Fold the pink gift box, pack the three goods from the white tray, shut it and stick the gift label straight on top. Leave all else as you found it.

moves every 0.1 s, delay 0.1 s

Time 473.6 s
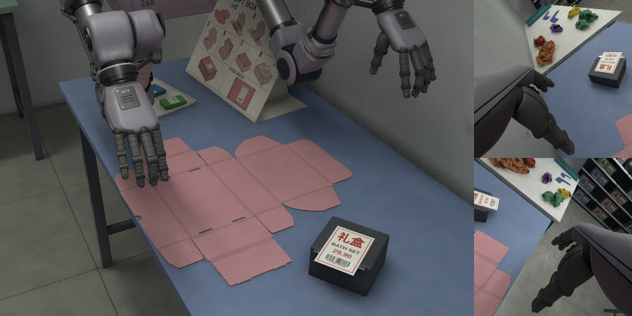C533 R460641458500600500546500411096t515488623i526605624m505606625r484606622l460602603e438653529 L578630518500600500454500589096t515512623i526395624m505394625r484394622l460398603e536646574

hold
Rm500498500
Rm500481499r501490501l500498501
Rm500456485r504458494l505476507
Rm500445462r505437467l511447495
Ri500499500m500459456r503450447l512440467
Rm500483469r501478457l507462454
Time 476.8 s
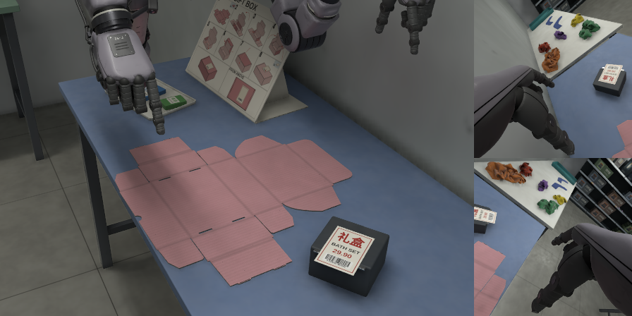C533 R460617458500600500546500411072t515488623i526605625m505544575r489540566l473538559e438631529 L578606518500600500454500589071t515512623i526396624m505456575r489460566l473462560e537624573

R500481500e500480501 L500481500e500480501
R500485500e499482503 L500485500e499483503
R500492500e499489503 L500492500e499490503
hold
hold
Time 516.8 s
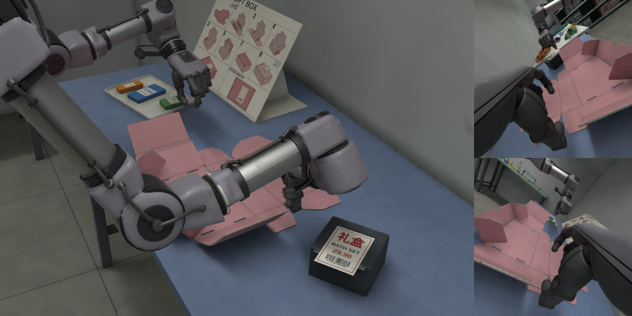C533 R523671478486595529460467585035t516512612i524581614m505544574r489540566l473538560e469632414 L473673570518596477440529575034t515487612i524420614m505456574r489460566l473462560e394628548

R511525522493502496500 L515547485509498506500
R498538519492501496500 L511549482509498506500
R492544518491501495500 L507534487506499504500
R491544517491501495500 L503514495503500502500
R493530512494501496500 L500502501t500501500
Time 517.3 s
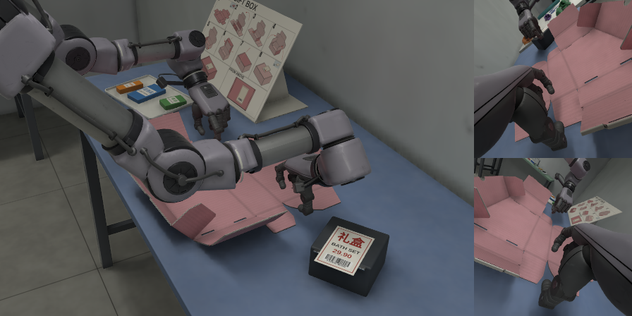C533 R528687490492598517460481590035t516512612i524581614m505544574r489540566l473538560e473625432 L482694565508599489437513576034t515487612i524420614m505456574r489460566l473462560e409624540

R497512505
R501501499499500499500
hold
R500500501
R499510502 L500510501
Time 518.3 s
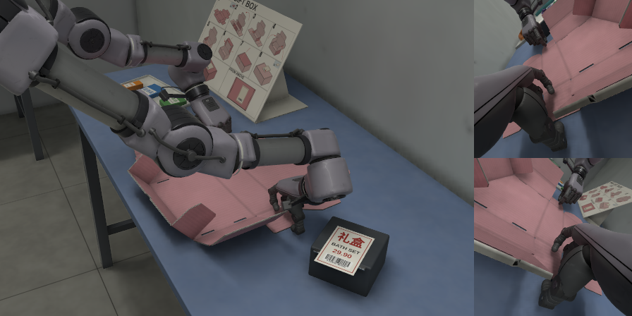C533 R526703494495599511461488591035t516512612i524581614m505544574r489540566l473538560e476619441 L482703565508599490437512576035t515488612i524420614m505456574r489460566l473462560e417613545

R494503506 L502503491t499500501e499506494
R493502507 L502503491e498508493
R494502505t499500501 L501503493e498506495
L499503495e498504498
Le499502499
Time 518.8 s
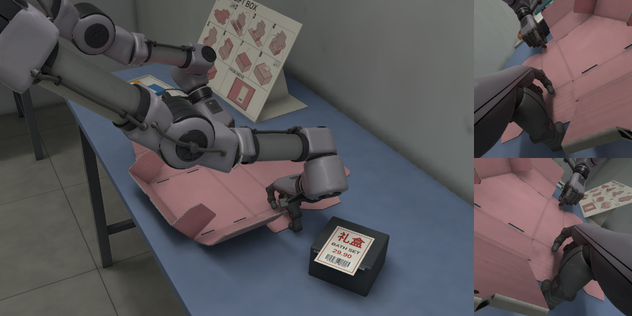C533 R525703497496599511461489591036t516512612i524581614m505544574r489540566l473538560e476618443 L484703563507599491437511577035t516488612i524420614m505456574r489460566l473462560e419613544

hold
R497502500501500501500
R497499500503500502500 L498500496498501498500t499499502
R497494500505500502500 L498495496496501497500
R497490500506500503500t500502500 L498491497494500496500t499498501
R498487500507500503500 L499488498493500495500t500497500
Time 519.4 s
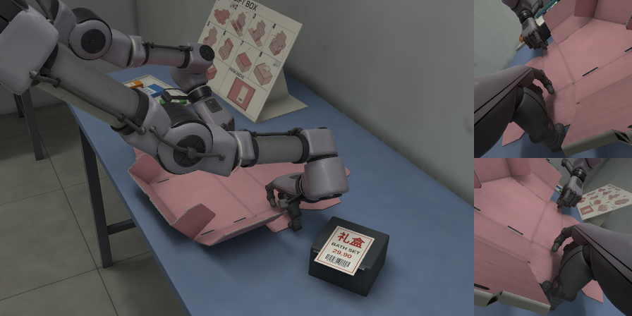C533 R524702497494599515461484591037t514511613i524581614m505544574r489540566l473538560e476620441 L484702562510599488438515577037t514490614i524420614m505456574r489460566l473462560e417615543

R499484502509500504500t501503500 L501484498492500494500t501496499
R498482503510500504500 L502482496491500493500t501495499
R496481505510500504500t501504499 L502482493491500493500
R494482507510500505500 L503482491491500493500t502494498
R495488507507500504500t501505498 L503488491
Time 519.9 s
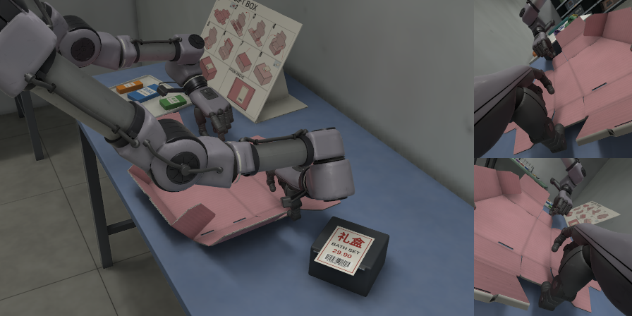C533 R524692498488595530462468587037t515510613i524581614m505544574r489540566l473538560e474624435 L485693561521595475440532573037t514490614i524420614m505456574r489460566l473462560e410620544

Rt501505498 L502496493497500498500t502494498
R497501502502500501500t501505499 Lt502495499
Rt500504500
hold
Rt500503500
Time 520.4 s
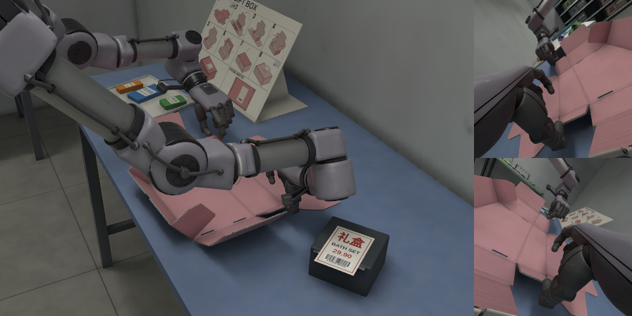C533 R523689499486593534463463585034t516513611i524581614m505544574r489540566l473538560e474624434 L486690560523593472441536572034t515487611i524420614m505456574r489460566l473462560e408622544

R496502502 Lt501497501
R494497506504500502500t499503501 L502499492496500497500
R491491511509500504500 L505492487491500494500
R488492516510501504500 L508492482491500494500t501496501
R485497521507501503500t499503502 L511496477493500495500
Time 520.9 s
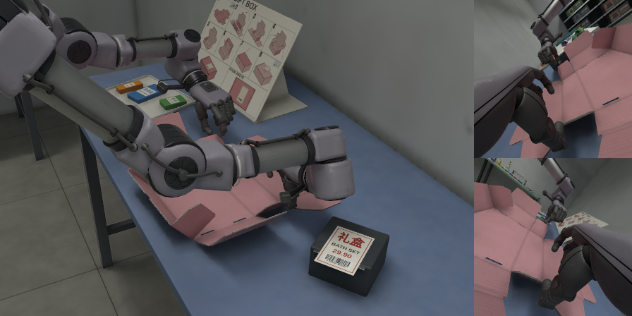C533 R521686502483590541464456582034t516513611i524581614m505544574r489540566l473538560e473625433 L487686558528590466443544570034t516487611i524420614m505456574r489460566l473462560e408622545

R485505522502500501500 L513504473497500498500t500497503
R488512520497500499500t498497503 L514512471500499501500t499502504
R494516513493501498500t496491504 L513516471501498502500t497508505
R501509507492502497500t498493502 L514513473502496501500t497507502
R506506502492502496500t499495502 L514511480503496501500t498505501
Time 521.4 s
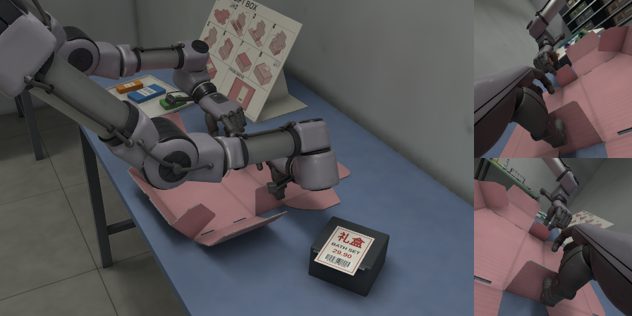C533 R517689511484592537465460585033t515514613i524581614m505544574r489540566l473538560e470625439 L495689545529589465442545568032t516485613i524420614m505456574r489460566l473462560e411624538

R506506498493502497500 L512515481502496501500
R506507495496501498500 L509517485501497501500t499502500
R505506492498501499500t500500499 L507516489
R506506491 L501502500500501500500t500500499
R505506491t501501499 L493483512500502499500t501499499
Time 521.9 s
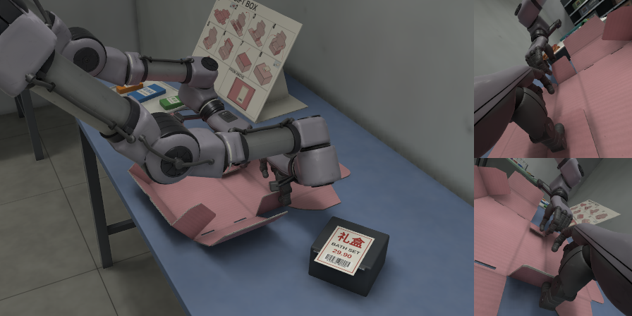C533 R520692508489595529466469589037t514510614i524581614m505544574r489540566l473538560e470624441 L500696537529591469438542566037t514490614i524420614m505456574r489460566l473462560e416622533

R503504494t501502499 L484472519500505500500t501499499
L478468519500508500500t501499499
L477470507501509501500
L474472490502508502500
L472475475502508502500
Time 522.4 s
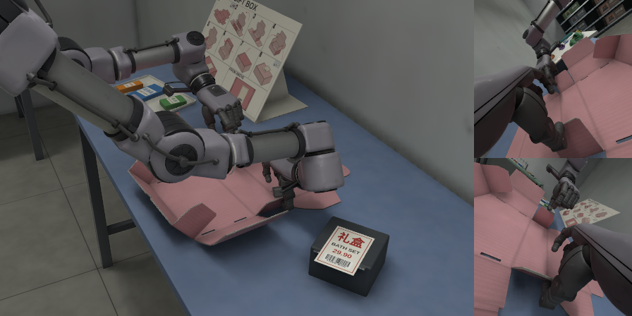C533 R521693507489595529466468589036t515512613i524581614m505544574r489540566l473538560e472623440 L490681543525591467446541574035t515488612i524420614m505456574r489460566l473462560e407628533

Rt501501499 L472477468502508502500
L480483476501506502500
L491493490
hold
hold
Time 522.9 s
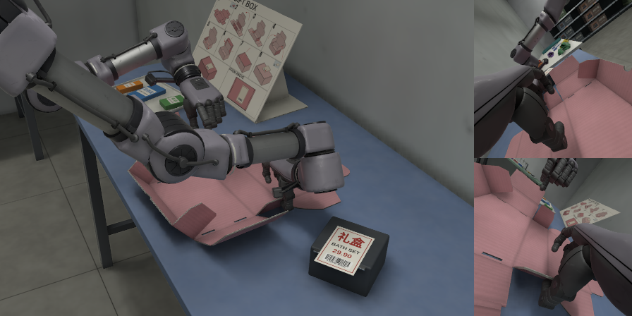C533 R521694506489595529466469589035t516512612i524581614m505544574r489540566l473538560e472623440 L480673533519593468452538579035t515488612i524420614m505456574r489460566l473462560e397636522

Rt500500501 L500500500500500500500
Rt499500501 Lt501499501i500499501
Lt518490503i501487503m500500510r500501503
Lt542467499i503467502m500483538r500498523l500501509
Lt550445484i504455494m500435549r498465551l498488533
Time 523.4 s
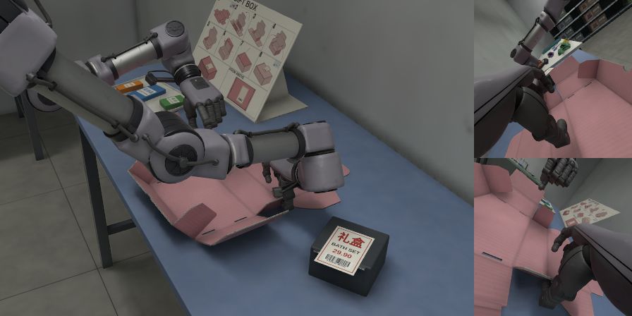C533 R521694506489595529466469589035t515512613i524581614m505544574r489540566l473538560e472623440 L480673533519593468452538579034t526483615i525412616m505457581r489461568l473462560e397636523

Lt532432467i505454482m500401523r493412539l490448542
Lt499437463i503474485m500410488r491404509l484423520
Li502486488l485429491
Lt489486492i500497497m500491493l493470488
Lt497503504i498513512m500514510r499495495l498493494
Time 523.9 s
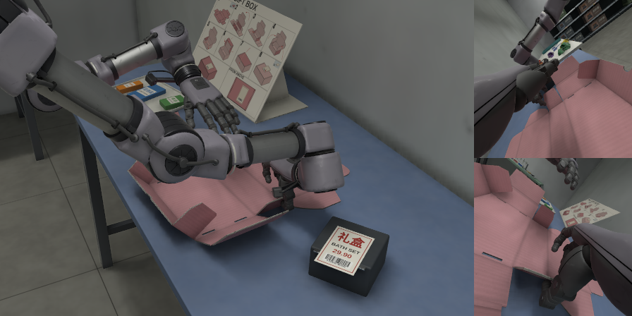C533 R521694506489595529466469589035t515512613i524581614m505544574r489540566l473538560e472623440 L480673533519593468452538579030t561399576i530359599m505349605r481362605l457384592e397636523

Lt496517511i495546528m500556521r503529515l503512508
Lt486530512i492577526m500592494r507579508l510548511
Lt473540505i492577510m500584460r508594470l515574486
Lt469540496i495549498m500547453r505564451l512562465
Lt476528493i498520496r501521458l505529459
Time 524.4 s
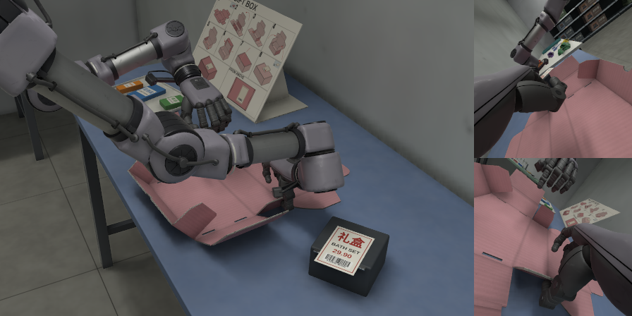C533 R521694506489595529466469589035t515512613i524581614m505544574r489540566l473538560e472623440 L480673533519593468452538579000t540434588i521441628m505452594r489453595l471449592e397636523

Lt489512495m500503491
Lt494504497i500503499m500500495r500500493
R501501500 L498503496t498502498i500502499
R502502501500499500500 L491513485501500501500l500500499
R502502500500498500500 L486523476502499501500i500501500
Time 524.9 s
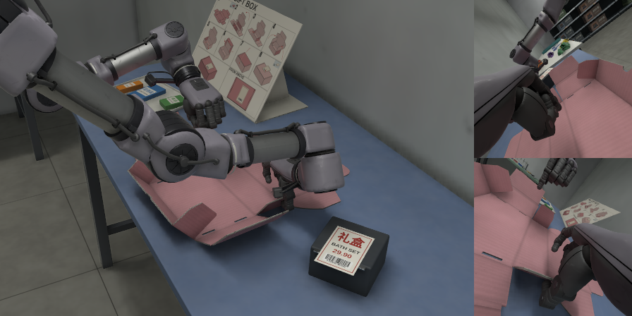C533 R522694506489595529466469589035t515512613i524581614m505544574r489540566l473538560e473623440 L480674531519593468452537579000t522455581i520453624m505456575r489460566l473463560e397636522

R501501499 L485526473502499501500i500502499
L486527476i500501500
L490528481501500501500
L494530487
Rt501500499 L499530492
